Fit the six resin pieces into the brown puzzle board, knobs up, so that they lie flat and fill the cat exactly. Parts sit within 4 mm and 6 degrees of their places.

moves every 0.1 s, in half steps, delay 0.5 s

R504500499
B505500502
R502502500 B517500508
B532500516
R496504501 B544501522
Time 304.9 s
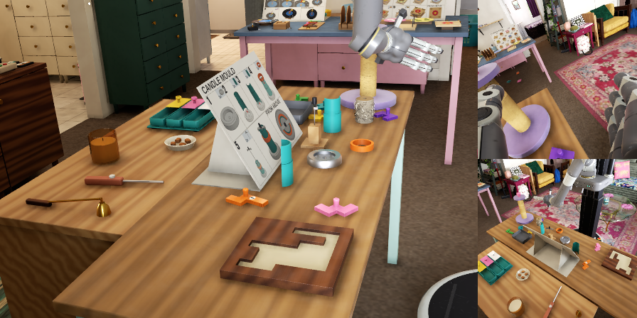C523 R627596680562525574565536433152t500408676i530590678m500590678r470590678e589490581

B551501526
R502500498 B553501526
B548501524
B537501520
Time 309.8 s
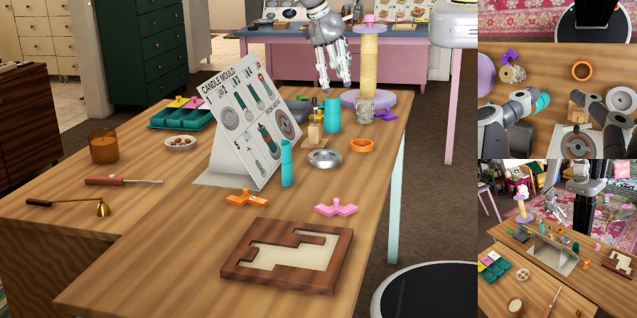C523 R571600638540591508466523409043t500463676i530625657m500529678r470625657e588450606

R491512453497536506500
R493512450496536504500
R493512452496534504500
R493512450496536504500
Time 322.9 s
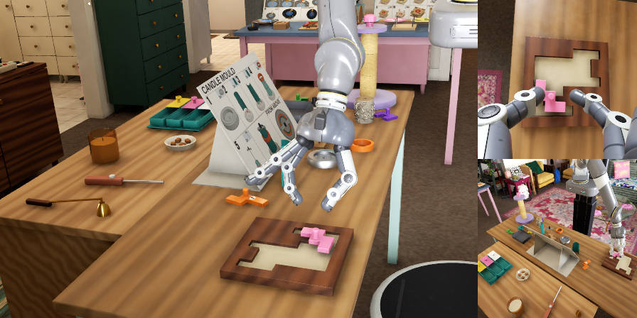C523 R531627492474588461409491540036t500469676i530622659m500529678r470624657e561484574

R502502500
hold
R502504500t500504500i500503497m500497500
R504516500m500496500
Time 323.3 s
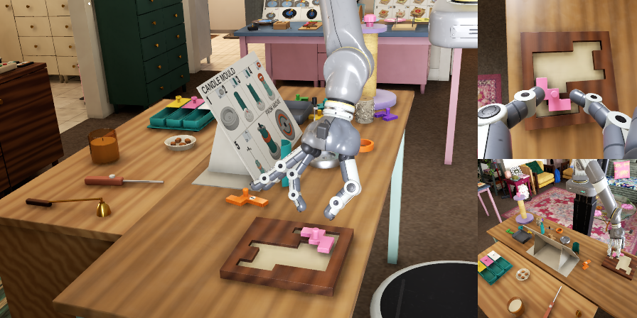C523 R532631493471588463412491546036t500469676i530622659m500529678r470624657e558489575

R504532502500502502500t500501500m500499500
R502542502t500505499i500501499m500492498r500498502
R502544500t500504500i500503497m500496500r500501500
R502536500m500497501
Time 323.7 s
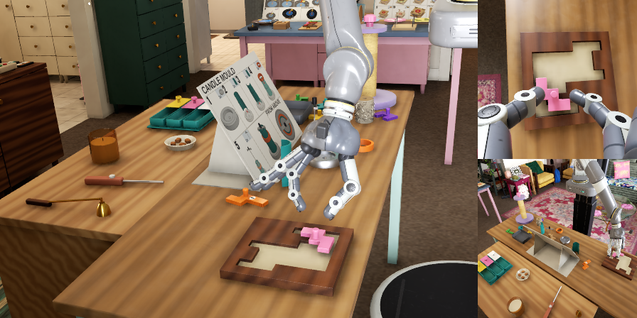C523 R532631493471588462412491546036t500469676i530622659m500529678r470624657e558489575

R504526500t500503501m500498502
Rt500504501m500497501
R502504500t500504500m500495500r500499501
Rt500505500m500494500
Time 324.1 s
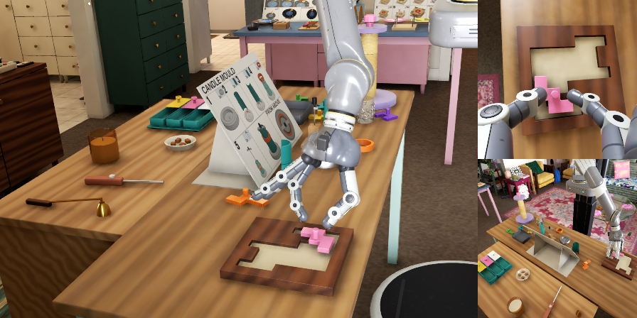C523 R532638493470588463412490547026t500473675i530621660m500523677r470624657e556496575

Rt500505500m500494500
Rt500505500m500494500
Rt500501500m500498500
Rt500505498i500503497m500491496r500499501
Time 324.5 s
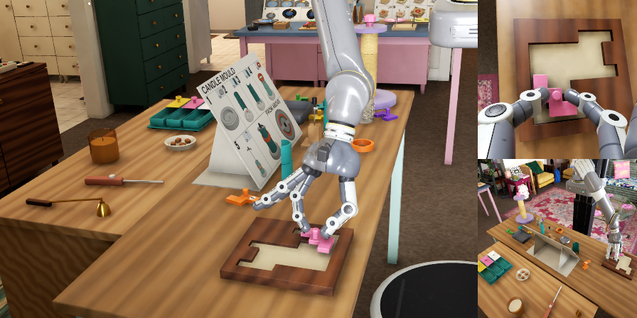C523 R532643493470588463412490547019t500478676i530621661m500520678r470625656e554501576

Rt500509496i500499501m500484493r500495504
R504500500t500513494i500495504m500479490r500491507
R502486500i500493505r500492506
R498470496t500513495i500492506m500480491r500492506
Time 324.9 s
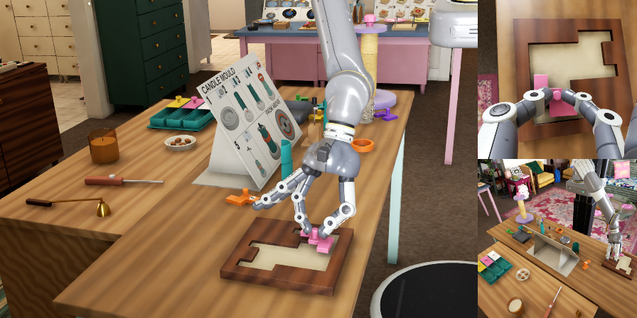C523 R532643493470588463412490547010t500482676i530621661m500515679r470625657e554501576

R476466482500498500500i500492505r500492505
R454474469500496500500i500492505r500492505
R441490460502496500500i500493504r500492505
R443504460502496500500i500493504r500492505
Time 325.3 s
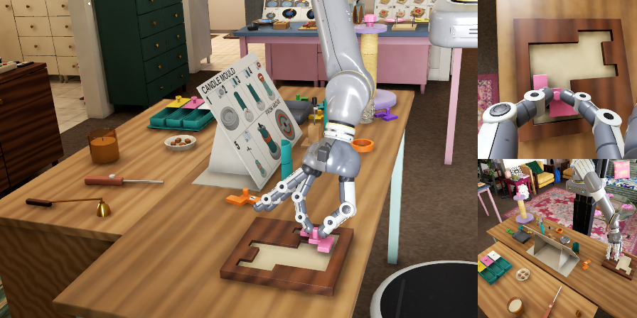C523 R532642493470588463412490547007t500483675i530617664m500513678r470618663e554501576

R461512470500496502500i500493504r500492505
R480516486i500494503r500491504
R494514499
Ri500497501r500495502
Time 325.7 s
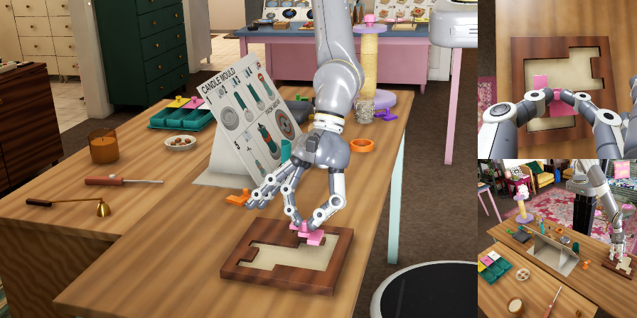C523 R525636488471588462411490545007t500483675i530607670m500513678r470608669e557494571

Ri500497501
hold
hold
hold
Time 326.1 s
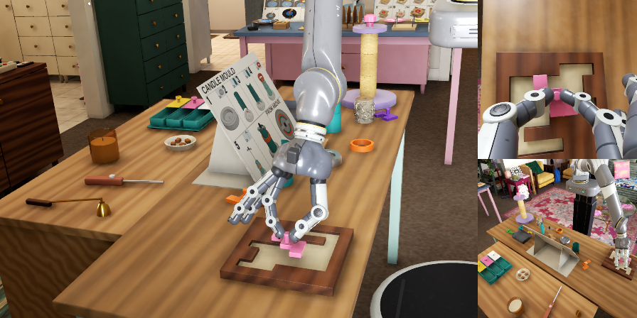C523 R517639483472588462410490543007t500483675i530599675m500513678r470598675e560495559

hold
R504502502
hold
hold
hold
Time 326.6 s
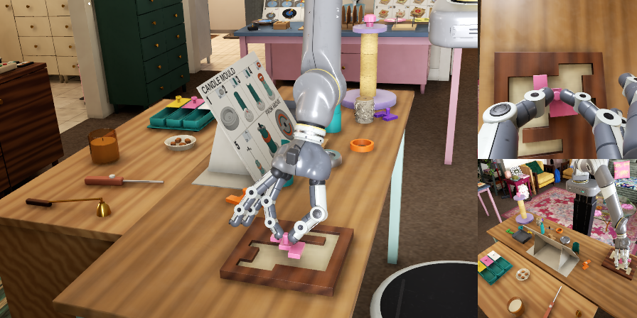C523 R516639483471588462410490543007t500483675i530596676m500513678r470595676e560496560

R504508502
R504514502498500500500
R504516500
R504514502498500502500
R504510500
R502510502
R502510500
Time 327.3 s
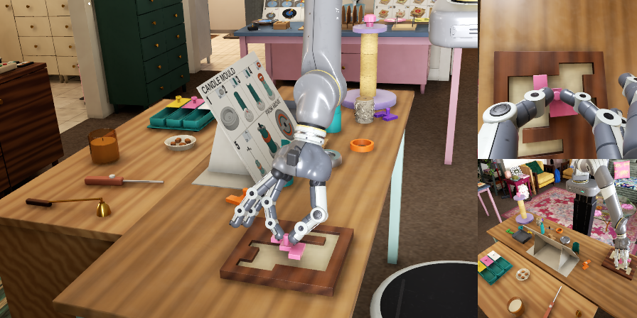C523 R517640483471588462410490543007t500483675i530596676m500513678r470595676e559496560

R504508500
R504508502
R504508502500502500500
R504510502500504500500
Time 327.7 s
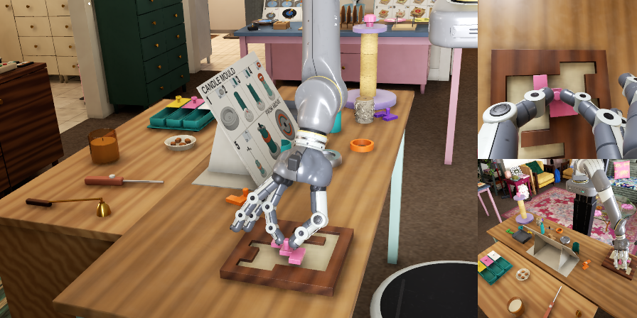C523 R517642483471587461411489543007t500483675i530596676m500513678r470595676e557501563

R504510502500504500500
hold
R504502502500502500500
hold
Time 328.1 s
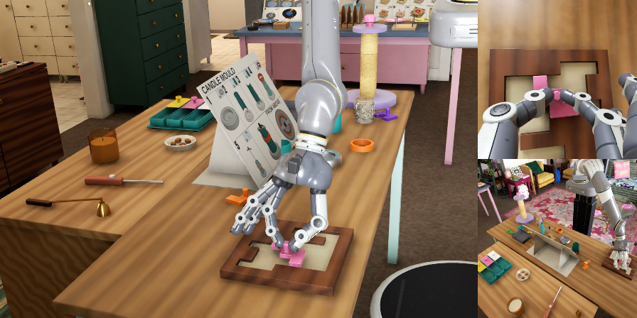C523 R517644483470587461411489544007t500483675i530596676m500513678r470595676e557502563

hold
Rt500510496i500499500m500484493
Rt500503499m500495498
Rt500499500i500501500m500501500
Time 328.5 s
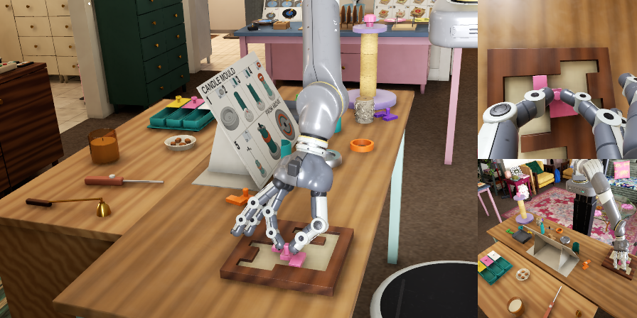C523 R517645483470587461412489545007t500483675i530596676m500513678r470595676e556504564

Rt500498500i500501500m500502500
Rt500497500m500503500
Rt500496500m500503500
Rt500494500i500514492m500505500r500514493
Rt500494500i500519489r500517491
R502502500t500494501i500522486r500517490
Ri500516489r500516489
R504500500t500493501i500510492m500503500r500513490
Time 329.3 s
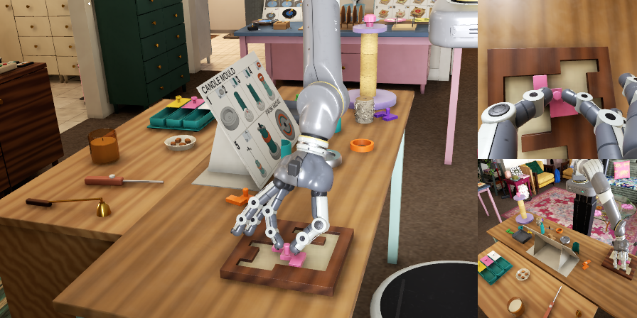C523 R517645483470587461412490546012t500481676i530596676m500516678r470595676e556503564

R504482502t500493500r500509493
R505462506t500492500i500503497m500504500
R507442527502504500500t500497500m500506500r500502498
R512434553502508498500t500499500e514432539
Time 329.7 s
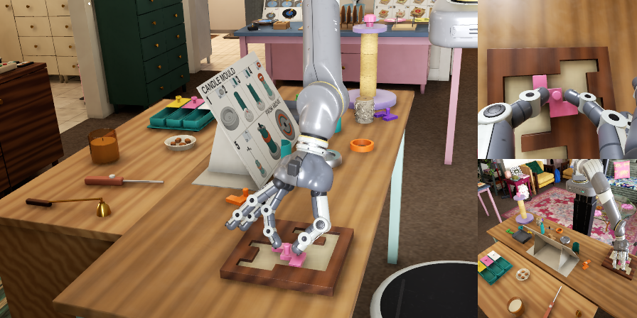C523 R517645483469587461412490546022t500476675i530614666m500521678r470610668e556503564

R516442577502512498500t500501500r500501499e507442568
R520460594502514498500r500504496e504454576
R523474600502514498500t500501500
R525482602502516498500t500501500r500504497
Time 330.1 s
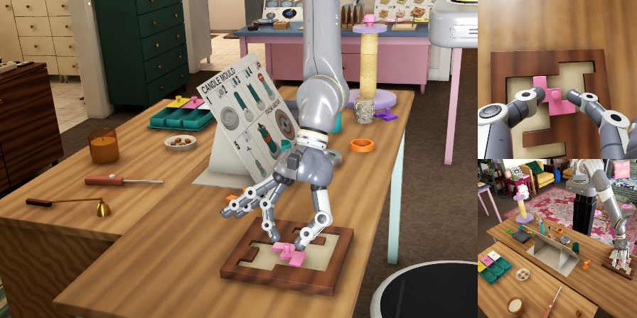C523 R517640483469587461412489546031t500469676i530623658m500524678r470624658e557499564

R523484606502516498500
R523484606502516498500r500502498
R523484602502516498500
R523486604504516498500e522476572
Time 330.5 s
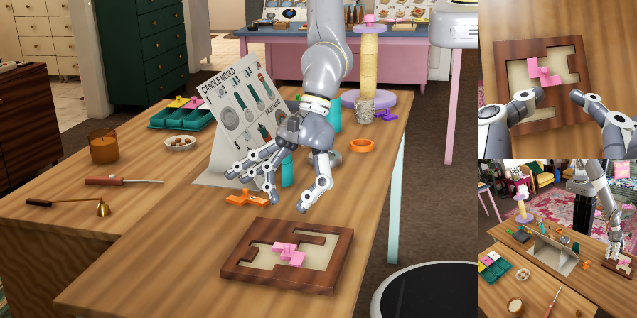C523 R519627499467588465416490553037t500468676i530625657m500529678r470622659e560485577

R521486602504516498500e526476572
R521484602502516498500
R525486604502516496500
R525486602502516496500
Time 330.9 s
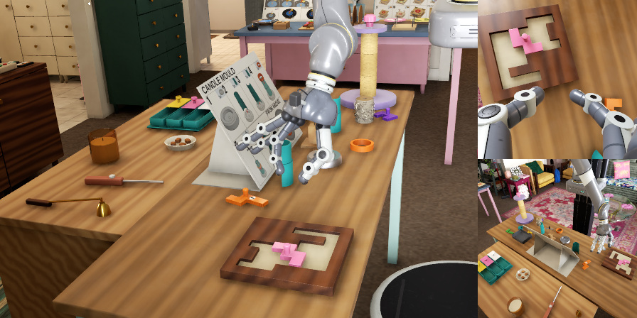C523 R524623522464588470423490563037t500469676i530625657m500529678r470625657e562478595

R525486600504516496500
R525486602504516498500
R525484602504518498500
R527484602504518496500e549472541
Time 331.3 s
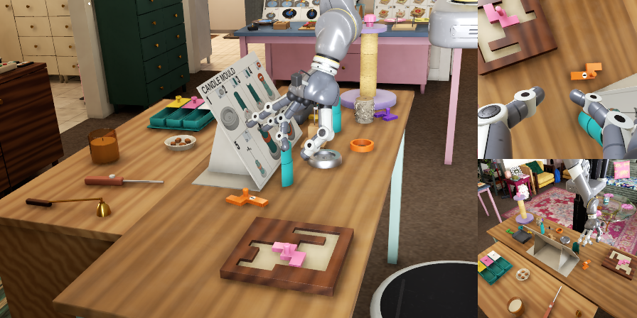C523 R528619546462589476431490572036t500469676i530625657m500529678r470625656e568472612

R527486602504516496500e550474537
R527486602502518496500
R527486600502518496500
R529486600504518496500
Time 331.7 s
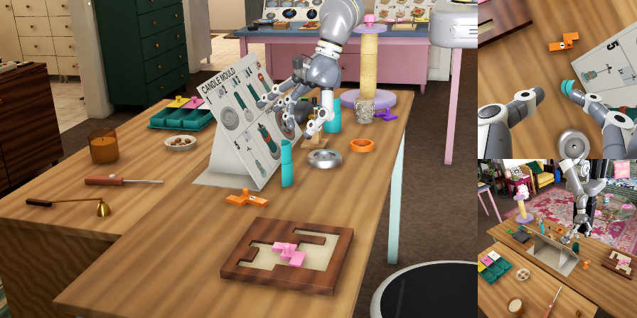C523 R533615569461591482440490580036t500469676i530625657m500529678r470625656e579465625

R531486599504518496500
R531486601503518494500
R533488601501520494500
R535490599502520496500
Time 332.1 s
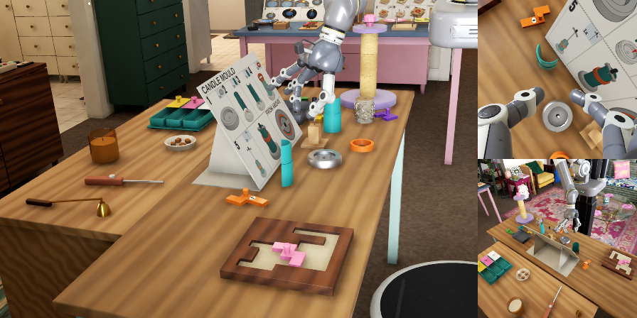C523 R538611592462592489452491587036t500469676i530625657m500529678r470625656e592458634

R541494598502520496500
R544496596502522498500
R550500593502522498500
R556504591502522498500
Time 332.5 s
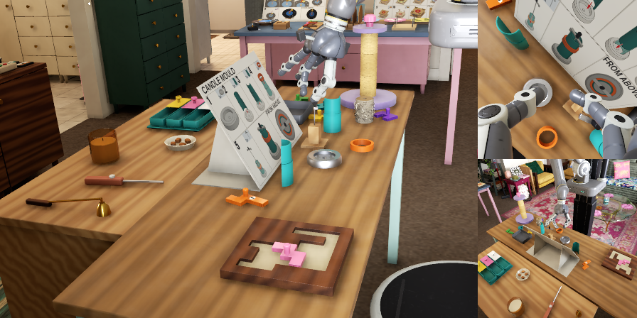C523 R544607615465593496464491593036t500469676i530625657m500529678r470625656e604451637

R562510588502524500500
R567514583500524502500
R574520577500524504500
R580526572501526506500
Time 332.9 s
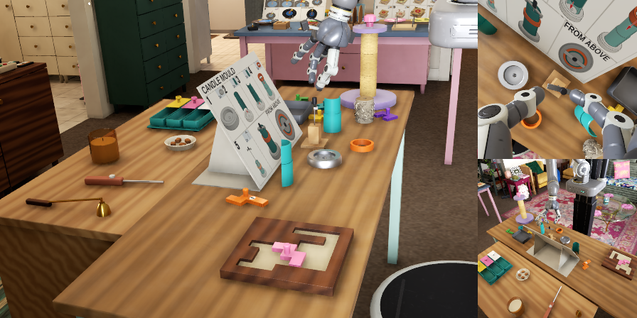C523 R552605637467594502479491597036t500469676i530625657m500529678r470625656e615448640

R581530562501526506500
R585532557501524508500
R588534555503524508500
R590532555503526508500
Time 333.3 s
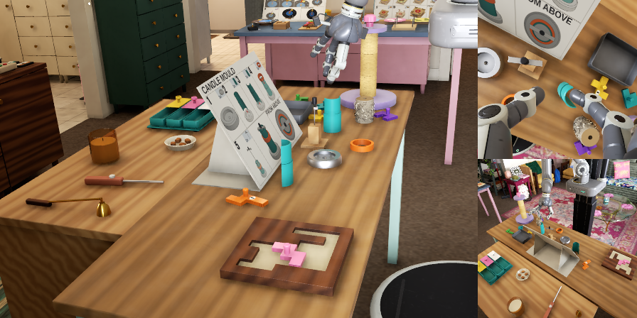C523 R565607657468594508496491600036t500469676i530625657m500529678r470625656e627449648

R590530553503526508500
R590530551503526508500
R592530549505524508500
R589536543505522508500
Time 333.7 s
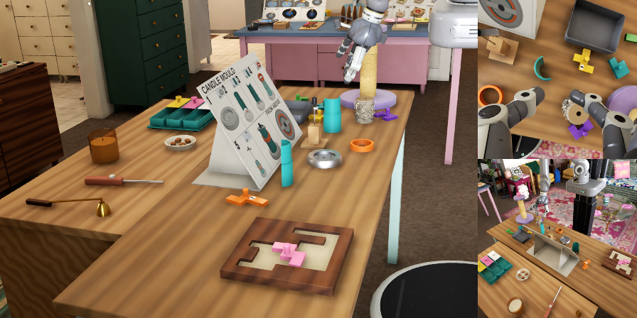C523 R582613672465593514516491598036t500469676i530625657m500529678r470625656e648457660

R572554531503518506500
R550568521502514504500
R527562511502508502500
R510544503
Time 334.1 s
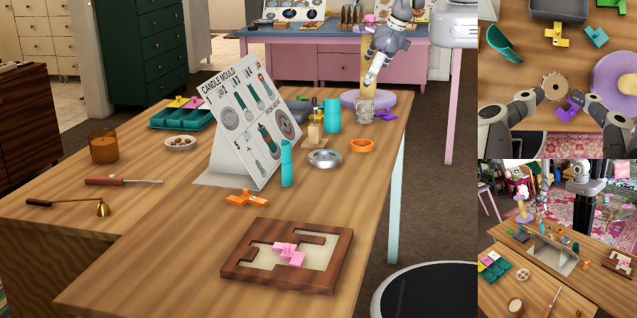C523 R602619685464590523535491593036t500469676i530625657m500529678r470625656e672467665

R504522500
R502508498
hold
hold
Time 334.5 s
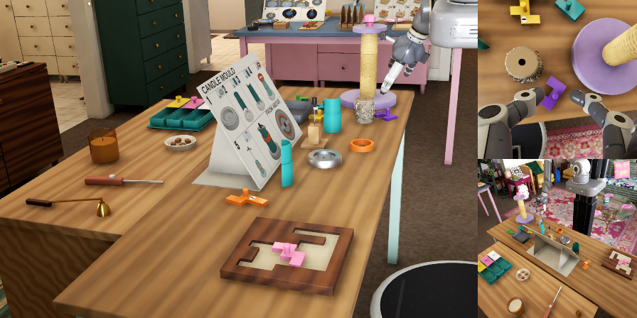C523 R617631692463588530548491587036t500469676i530625657m500529678r470625656e691482666

hold
hold
R502500498
hold
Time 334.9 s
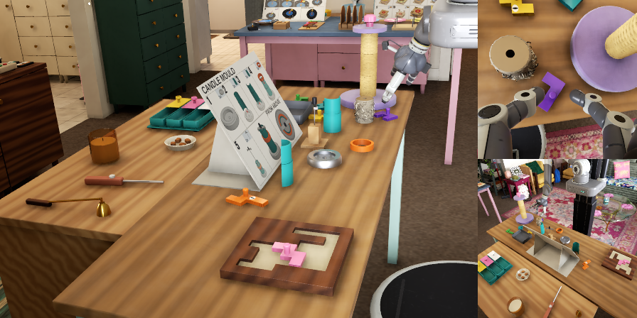C523 R619637693463588531549490587036t500469676i530625657m500529678r470625656e693489668

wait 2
R502516498t500502499m500497499
R504532498t500505499i500497503m500492498r500496503
R504542498t500505500i500500501m500495500r500499500
R504544498m500496500
R504536498t500504501i500501499m500497501r500502498
R502524500t500504500m500496500
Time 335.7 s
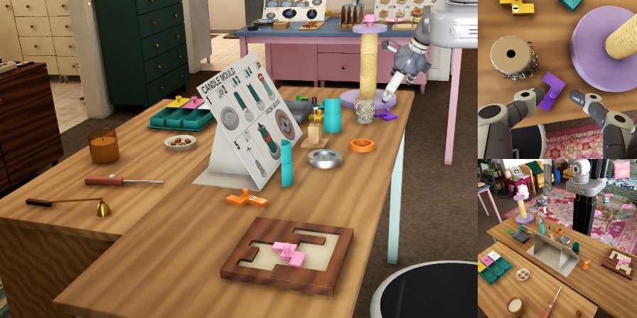C523 R618637693464588531549490586036t500469676i530625657m500529678r470625656e693488668

R502512498t500505500m500496500r500501500
Rt500505500m500495500
Rt500505500m500496500
Rt500505500m500496500
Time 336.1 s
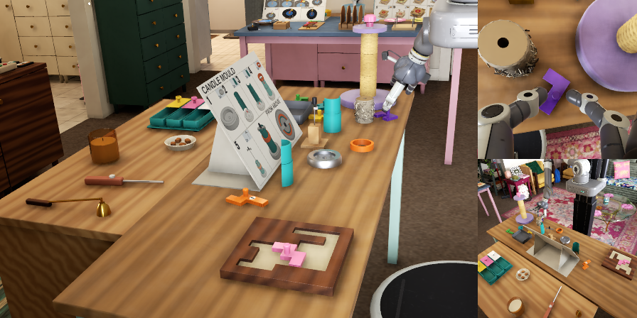C523 R619645692463588530549490587026t500474676i530624658m500523678r470623657e694497671

Rt500505500m500495500
Rt500505500
Rt500503499m500495498r500499501
Rt500507496i500498501m500488494r500496504
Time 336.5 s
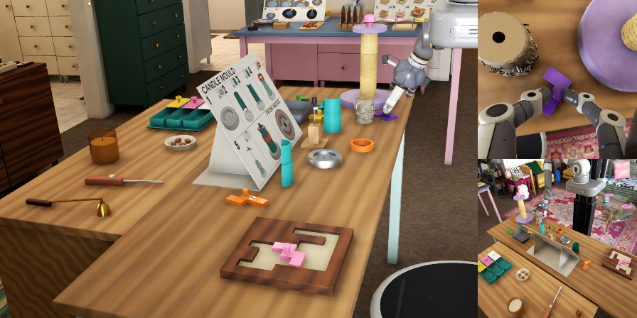C523 R618648692464588531549490587015t500479676i530623659m500518678r470625656e695500672

R502500500t500512494i500494505m500481491r500493506
R502482500i500492506m500481491r500491507
R502458500t500513495i500493505m500481492r500490507
R500432500500504500500i500496503r500494505
R494414503498506498500i500499501r500498501
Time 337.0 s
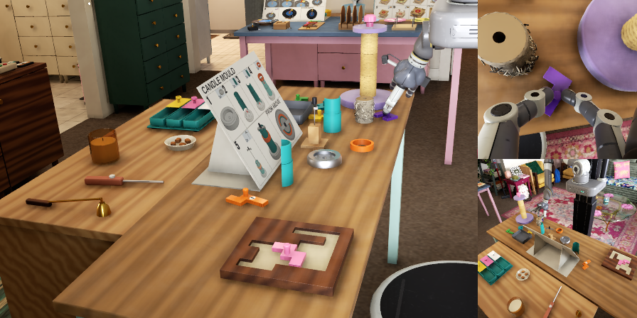C523 R618647692464588531549490587009t500483676i530623659m500515679r470625657e694500672

R483410508495510494500t500512495e410386485
R471414511493514491500r500499501e382386484
R452426499493514491500i500499500r500495503e358398485
R429440479495512492500e342416485
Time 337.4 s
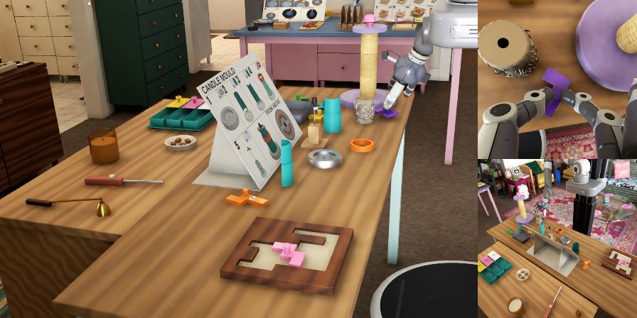C523 R618643692464588531549490586007t500483675i530610669m500514677r470611668e694495671

R416456463495510492500i500499500r500497501e347438484
R413468453i500495503r500497501e361458482
R412474447i500493504r500496502e373470481
R414478447r500494503e385478478
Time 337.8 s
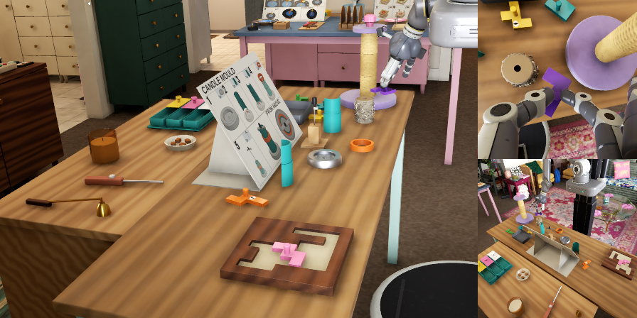C523 R616626693468590531555491583007t500484675i530609670m500514677r470608670e681472665

R415482443498498498500e391484475
R415484441i500497501r500496502e397488473
R415484441500496500500
R417486438i500497501r500497501
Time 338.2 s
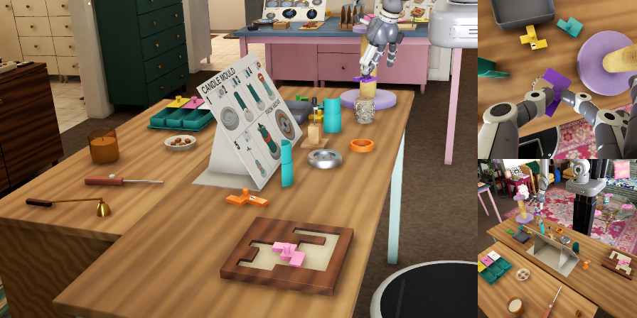C523 R597613687476593530561491578007t500484675i530606671m500514677r470603673e655457660

R423486434500496500500i500496501
R424486430500494502500e424502468
R430488425500494502500e433506473
R435488420500494502500e437508473
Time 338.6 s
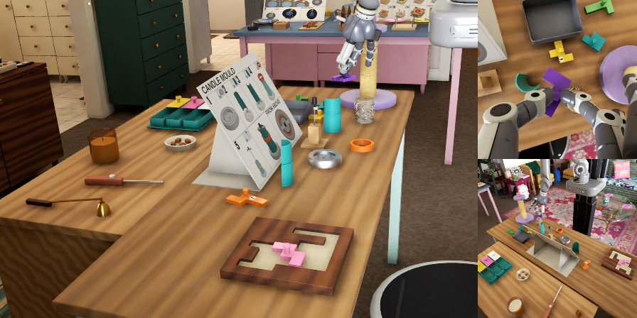C523 R577608675477593529561491579007t500484675i530600674m500514677r470597675e635452654

R443488414500492504500e441508472
R450490411502492504500e445510474
R462492405502490504500e447512475
R473494400502488504500e451512475
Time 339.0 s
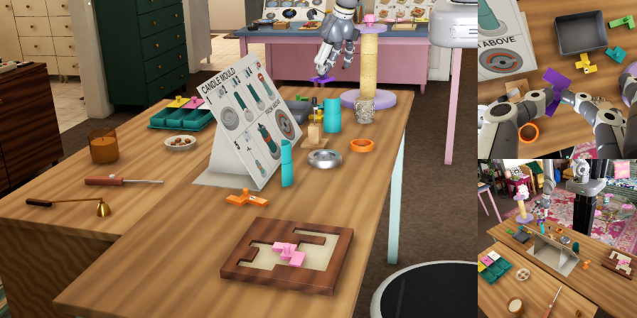C523 R559604660476593528558490581007t500484675i530595676m500514677r470594676e620449645

R485498397502488504500e451514477
R493502392500488504500e449518477
R495508394500486504500e446524480
R497514396500486504500e439530478
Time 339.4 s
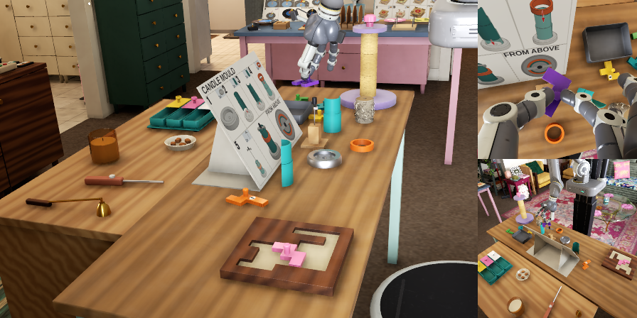C523 R545601641473592528554490584007t500484675i530594676m500514677r470594676e609449637

R497516394500484504500e435534475
R497518394500484504500e435538471
R497520396500486502500e434542467
R497522396500486502500e435544461
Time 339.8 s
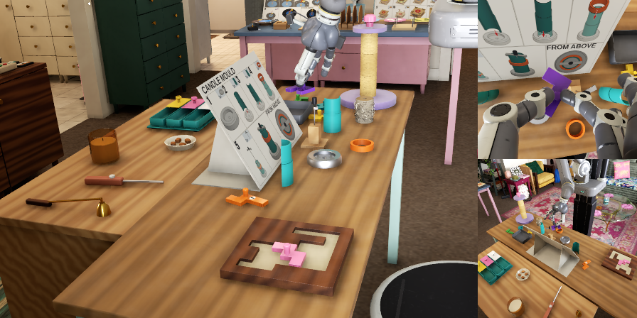C523 R540600619468591527546490588007t500484675i530594676m500514677r470594676e600450630

R495524398500484502500e439546458
R497526398500484502500e443548454
R497526398500484502500e447548451
R497526398500484502500e451550451
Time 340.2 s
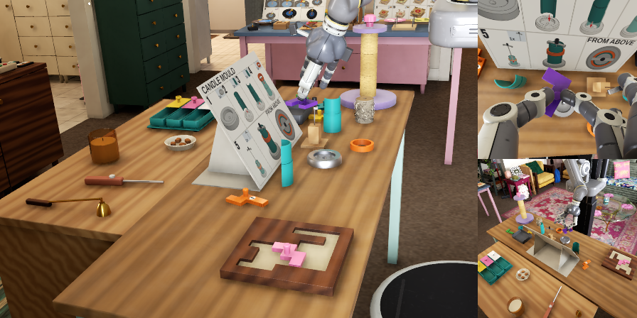C523 R539603595462590524536491593007t500484675i530594676m500514677r470594676e588455622

R497528398498486502500e455550451
R497528398498486502500e460552448
R497528398498484502500e464552449
R497528398498484502500e468552449
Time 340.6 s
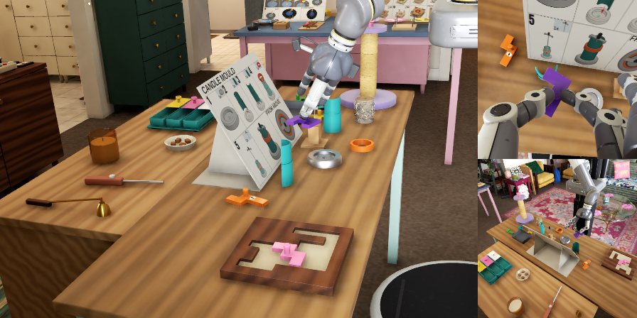C523 R537608572459589520526490596007t500484675i530594676m500514677r470594676e575463610

R497530400500484502500e472552449
R497530400500484502500e477554450
R497530398498484502500e481554452
R497528398498484502500e485552451
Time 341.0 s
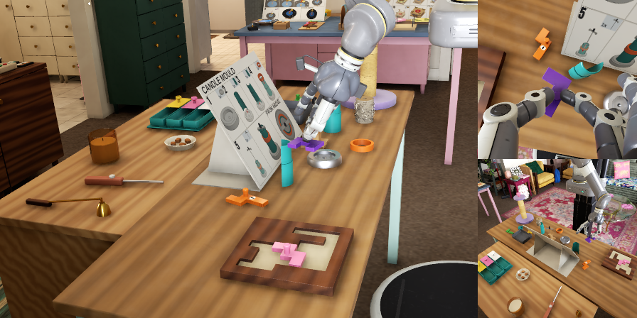C523 R536614549456588515515490598007t500484675i530594676m500514677r470594676e565473596

R497530400498484502500e487554453
R496532402498484502500e489556455
R496534408498486502500e492556459
R497536414498486500500e494558462
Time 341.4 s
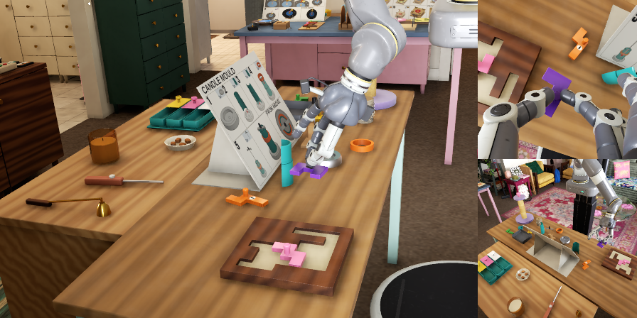C523 R535621526454588510503490599007t500484675i530594676m500514677r470594676e560484581

R499536436498490500500e495548474
R500532464498494502500e493540491
R501520486e492524505
R502508496498498500500
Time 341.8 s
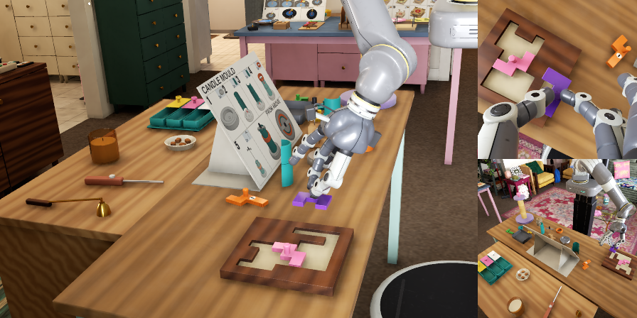C523 R533628504452587505491490599007t500484675i530594676m500514677r470594676e558495566

hold
hold
R502510502494504503500
R502520504490506505500
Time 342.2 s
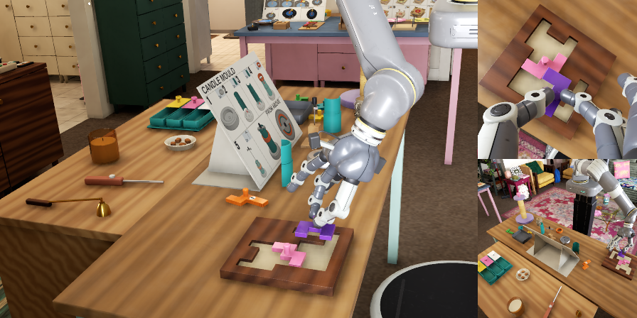C523 R533635489451587501484490598007t500484675i530594676m500514677r470594676e558505557

R504524504490506503500
R504522502492506503500
R502516500
R502508500
